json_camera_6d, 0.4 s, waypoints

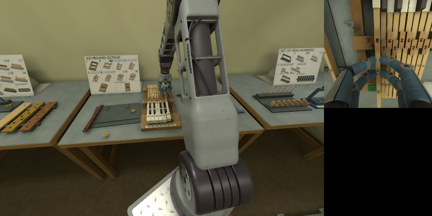R 20 -124 804, 0 72 69, -100 6 -7, 4, tips 18 -10 145, 18 10 145, -18 10 145, -18 -10 145. Base. Head -35 43. Camera 542, 0 -74 -68
{"arm": {"position": [0.020, -0.124, 0.804], "rotation": [0.091, 0.689, -0.719, -0.996, 0.064, -0.065], "gripper": 0.004, "thumb": [0.018, -0.010, 0.145], "index": [0.018, 0.010, 0.145], "middle": [-0.018, 0.010, 0.145], "ring": [-0.018, -0.010, 0.145]}, "base": [0.000, 0.000, 0.000], "head": [-0.614, 0.742]}

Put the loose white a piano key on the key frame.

{"arm": {"position": [0.020, -0.120, 0.807], "rotation": [0.091, 0.714, -0.694, -0.996, 0.059, -0.069], "gripper": 0.006, "thumb": [0.018, -0.011, 0.145], "index": [0.018, 0.011, 0.146], "middle": [-0.018, 0.011, 0.146], "ring": [-0.018, -0.011, 0.145]}, "base": [0.000, 0.000, 0.000], "head": [-0.614, 0.742]}
